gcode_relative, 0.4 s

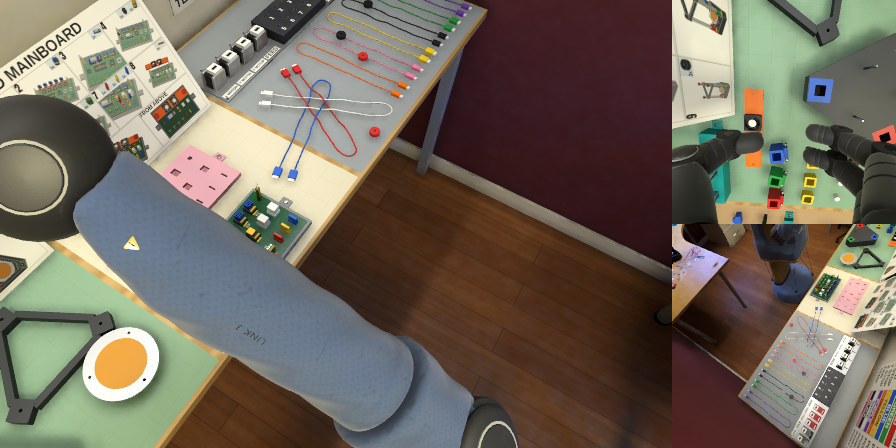R 808 94 879, 1 1 -100, -99 17 -1, 47, tips 0 -35 159, 15 34 160, -15 34 161. Base. Camera 199 -91 1618, 17 -49 -85, -93 -37 3

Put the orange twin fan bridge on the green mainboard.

G91 G1 X43.0 Y10.3 Z-33.0 A0.0 B0.1 C-0.2 S47.3
M100 (base) 0.0 -0.4 0.0
